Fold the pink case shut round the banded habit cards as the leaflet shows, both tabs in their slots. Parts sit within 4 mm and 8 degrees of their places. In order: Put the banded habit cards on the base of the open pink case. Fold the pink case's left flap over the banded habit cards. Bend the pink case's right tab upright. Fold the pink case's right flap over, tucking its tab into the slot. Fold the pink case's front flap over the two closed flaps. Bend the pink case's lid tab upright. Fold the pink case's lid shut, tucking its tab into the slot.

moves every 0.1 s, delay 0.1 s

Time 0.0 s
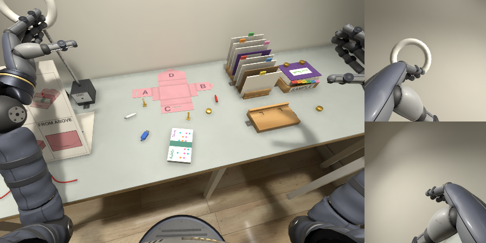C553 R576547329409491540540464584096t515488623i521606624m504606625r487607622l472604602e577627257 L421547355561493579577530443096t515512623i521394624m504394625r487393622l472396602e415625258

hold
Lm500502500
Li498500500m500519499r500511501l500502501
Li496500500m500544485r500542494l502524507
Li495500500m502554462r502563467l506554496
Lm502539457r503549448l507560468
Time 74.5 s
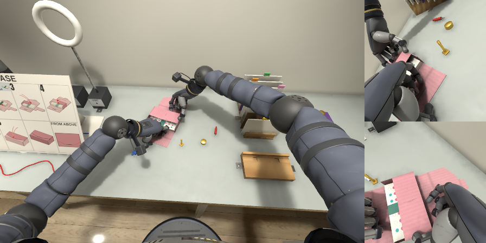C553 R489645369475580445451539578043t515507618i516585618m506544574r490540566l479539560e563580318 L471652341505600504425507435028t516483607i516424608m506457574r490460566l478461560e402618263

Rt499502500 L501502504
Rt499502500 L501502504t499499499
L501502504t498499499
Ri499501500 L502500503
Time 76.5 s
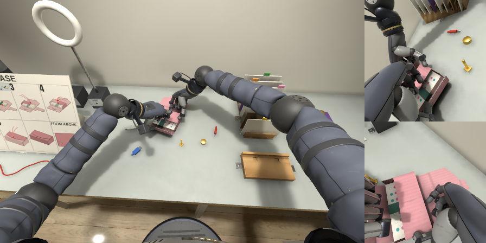C553 R489645369475580446451538579042t515508618i515586619m506544574r490540566l479539560e564580318 L474638350505600504425507435027t516481606i516424608m506457574r490460566l478461560e405614275

Ri500499500
Rt499502500i499500500 Lt500501500
Ri500501500 L499501502
Lt500501500
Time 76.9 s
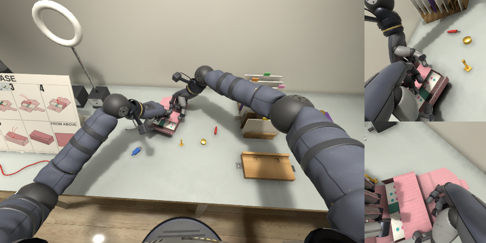C553 R489645369475580445451539578041t515508618i515585619m506544574r490540566l479539560e563580318 L474638350505600504425507435028t516483606i516424608m506457574r490460566l478461560e405614275

hold
hold
L496501494505506501500t499508507i499492509
L492501488510511502500t499516516i499483518
Ri499502501 L490501486512513503500t496520516i499487514
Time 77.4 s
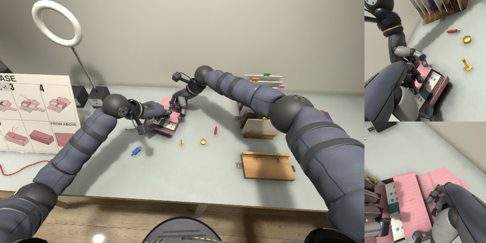C553 R489645369475580445451539578041t516508618i515585618m506544574r490540566l479539560e563580317 L473638348504599509421509439036t516488611i515418615m506457574r490460566l478461560e401614271

L491501487511514503500t498510509
L492501487511514502500t501502502i500498501
Rt498502499 L493502488511514502500t502498500
Ri499503500 L493502489511514503500
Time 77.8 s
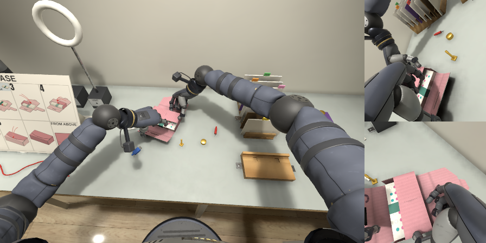C553 R489645369475580445451539578041t515508618i515585619m506544574r490540566l479539560e563580317 L469638343504597526410515459055t515501625i515406625m506457574r490460566l478461560e393611265

L493502489511513503500
L494502490511513502500
Rt499502500i500503500 L495503490511514502500
L495504491512514503500
